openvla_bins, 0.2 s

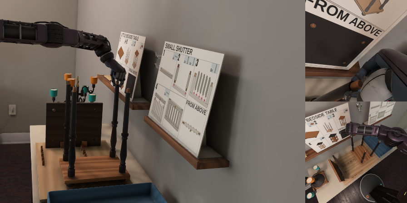R -162 -79 1548, -9 97 22, 95 15 -28, 7, tips 12 26 104, 13 52 105, 6 38 53, -9 36 47, -18 35 43. Base. Camera 707, 9 -97 -23

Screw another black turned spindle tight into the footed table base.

128 128 129 133 73 115 31 127 121 129 128 134 129 128 128 128 128 127 128 128 128 128 128 128 128
